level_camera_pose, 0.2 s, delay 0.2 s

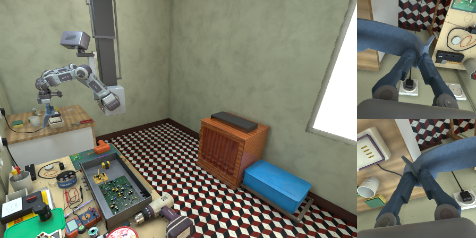R -922 451 1248, 0 100 0, 55 0 -83, 4. L -861 450 1155, 0 100 1, 55 1 -83, 3. Base. Camera 758, 2 38 93, 100 -4 0
R269613562500600500555500417004 L285612539500600501555501417003 B500500500

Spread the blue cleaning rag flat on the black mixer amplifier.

R270613562500600500555500417006 L285612539500600501555501417006 B468628512
